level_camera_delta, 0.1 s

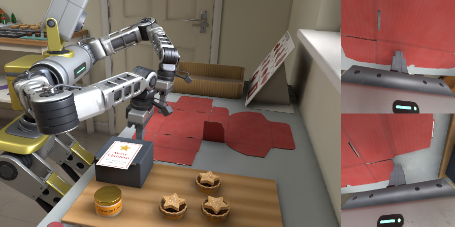R -85 466 846, -7 100 7, -24 5 -97, 0. L -24 465 1093, -11 99 -11, -24 -14 -96, 0. Base. Camera 480, 1 40 92, 100 -2 0

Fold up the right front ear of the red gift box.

R502487505504500499501 L500506500500500501500 B500500500
